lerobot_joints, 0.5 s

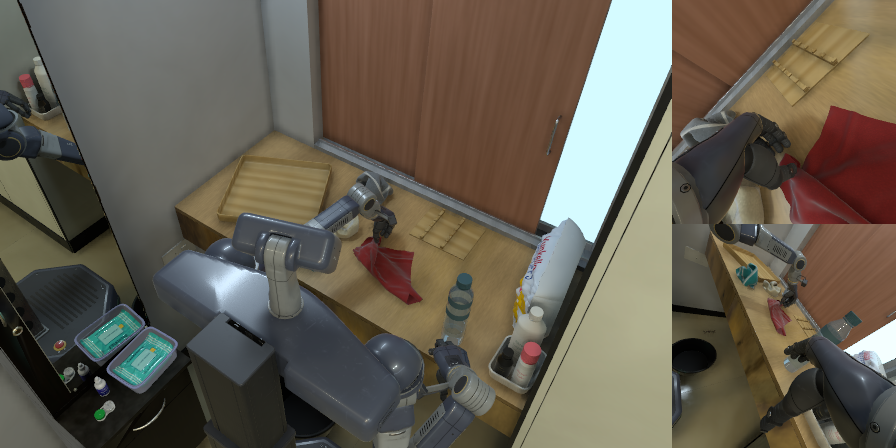R joints -50 -24 92 136 77 -100 -42, 293 -231 932, 15 15 -98, 71 67 21, 96, tips 15 -12 123, 21 105 125, 4 106 125, -13 107 122, -28 104 102. L joints 16 56 -39 50 28 -68 7, 676 188 825, -13 2 -99, -99 11 13, 25, tips 15 -27 125, 21 -67 125, 4 -67 125, -13 -65 122, -28 -68 109. Torso joints 551. Base. Camera -453 -498 2235, 55 43 -72, 60 -80 -1
{"right_j1.pos": -49.7, "right_j2.pos": -24.4, "right_j3.pos": 92.2, "right_j4.pos": 136.2, "right_j5.pos": 76.7, "right_j6.pos": -100.0, "right_j7.pos": -41.8, "right_grip.pos": 100, "right_thumb_x.pos": 15.0, "right_thumb_y.pos": -12.1, "right_thumb_z.pos": 123.0, "right_index_x.pos": 21.0, "right_index_y.pos": 104.7, "right_index_z.pos": 124.6, "right_middle_x.pos": 3.6, "right_middle_y.pos": 106.0, "right_middle_z.pos": 125.2, "right_ring_x.pos": -12.8, "right_ring_y.pos": 106.7, "right_ring_z.pos": 121.5, "right_little_x.pos": -28.1, "right_little_y.pos": 104.4, "right_little_z.pos": 102.2, "left_j1.pos": 16.1, "left_j2.pos": 55.6, "left_j3.pos": -39.0, "left_j4.pos": 50.3, "left_j5.pos": 27.8, "left_j6.pos": -68.4, "left_j7.pos": 7.2, "left_grip.pos": 26, "left_thumb_x.pos": 15.0, "left_thumb_y.pos": -27.0, "left_thumb_z.pos": 124.5, "left_index_x.pos": 21.3, "left_index_y.pos": -67.1, "left_index_z.pos": 125.4, "left_middle_x.pos": 4.2, "left_middle_y.pos": -66.7, "left_middle_z.pos": 125.4, "left_ring_x.pos": -12.5, "left_ring_y.pos": -65.2, "left_ring_z.pos": 122.0, "left_little_x.pos": -27.9, "left_little_y.pos": -67.8, "left_little_z.pos": 109.3, "t1.pos": 551.4, "forward.pos": 0.0, "left.pos": 0.0, "turn_left.pos": 0.0}

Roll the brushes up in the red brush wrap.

{"right_j1.pos": -49.7, "right_j2.pos": -24.4, "right_j3.pos": 92.1, "right_j4.pos": 136.2, "right_j5.pos": 76.7, "right_j6.pos": -100.0, "right_j7.pos": -41.8, "right_grip.pos": 100, "right_thumb_x.pos": 15.2, "right_thumb_y.pos": -11.9, "right_thumb_z.pos": 123.5, "right_index_x.pos": 21.0, "right_index_y.pos": 105.9, "right_index_z.pos": 124.4, "right_middle_x.pos": 3.7, "right_middle_y.pos": 106.2, "right_middle_z.pos": 125.2, "right_ring_x.pos": -12.7, "right_ring_y.pos": 106.3, "right_ring_z.pos": 121.6, "right_little_x.pos": -28.0, "right_little_y.pos": 104.6, "right_little_z.pos": 102.3, "left_j1.pos": 16.1, "left_j2.pos": 56.2, "left_j3.pos": -38.8, "left_j4.pos": 51.1, "left_j5.pos": 27.9, "left_j6.pos": -69.6, "left_j7.pos": 7.5, "left_grip.pos": 31, "left_thumb_x.pos": 15.0, "left_thumb_y.pos": -24.0, "left_thumb_z.pos": 124.4, "left_index_x.pos": 21.2, "left_index_y.pos": -69.0, "left_index_z.pos": 125.0, "left_middle_x.pos": 4.3, "left_middle_y.pos": -69.3, "left_middle_z.pos": 125.5, "left_ring_x.pos": -12.6, "left_ring_y.pos": -69.4, "left_ring_z.pos": 121.9, "left_little_x.pos": -27.1, "left_little_y.pos": -71.6, "left_little_z.pos": 109.4, "t1.pos": 551.4, "forward.pos": 0.0, "left.pos": 0.0, "turn_left.pos": 0.0}
